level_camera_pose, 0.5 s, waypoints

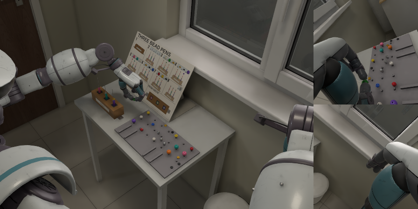R 345 648 507, -1 100 -1, 64 1 77, 119, tips 21 -14 152, 30 130 154, 6 130 155. L -96 958 1094, 18 98 -9, -86 20 47, 1, tips 25 -42 133, 27 -71 135, 9 -56 80. Base. Camera 1823, 0 67 74, 100 0 0
R586662377499600499564501577119t500500500i500500500m500500500 L476739523518598491414520547001t500500500i500500500m500500500 B500500500

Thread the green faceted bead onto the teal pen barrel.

R586662377500600500564500577119 L498754506511599493421513560000t500497499i500503499m500501500
